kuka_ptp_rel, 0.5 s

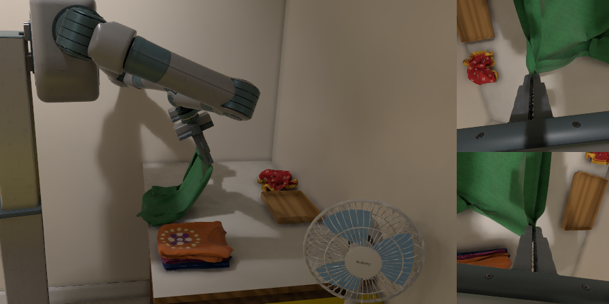R joints 69 19 -103 121 41 -95 27, 504 -39 1010, 41 -8 -91, 89 -17 41, 4. L joints 45 46 -69 124 37 -83 -30, 551 201 1010, 40 -8 -91, -89 18 -41, 3. Torso joints 937. Base. Camera -49 -1417 1539, 39 86 -32, 92 -40 5

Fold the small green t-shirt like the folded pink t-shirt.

R: PTP_REL {A1 -1.89, A2 1.60, A3 1.33, A4 -14.01, A5 5.19, A6 12.23, A7 -11.87}
R: GRIP(6.0)
L: PTP_REL {A1 2.14, A2 -7.02, A3 -1.04, A4 -17.16, A5 5.79, A6 3.58, A7 -8.05}
L: GRIP(0.0)
